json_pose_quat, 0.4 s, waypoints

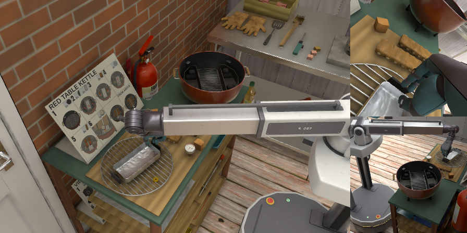R 747 238 958, 2 8 -100, -30 -95 -9, 14, tips 15 33 122, 24 62 123, 6 63 123, -8 31 78, -18 33 70. Base. Camera 315 977 1981, 29 -64 -71, -91 -42 1
{"arm": {"position": [0.747, 0.238, 0.958], "rotation": [0.043, -0.987, 0.153, -0.005], "gripper": 0.014, "thumb": [0.015, 0.033, 0.122], "index": [0.024, 0.062, 0.123], "middle": [0.006, 0.063, 0.123], "ring": [-0.008, 0.031, 0.078], "little": [-0.018, 0.033, 0.070]}, "base": [0.000, 0.000, 0.000]}

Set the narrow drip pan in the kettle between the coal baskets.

{"arm": {"position": [0.750, 0.240, 0.929], "gripper": 0.015, "ring": [-0.008, 0.031, 0.077]}}
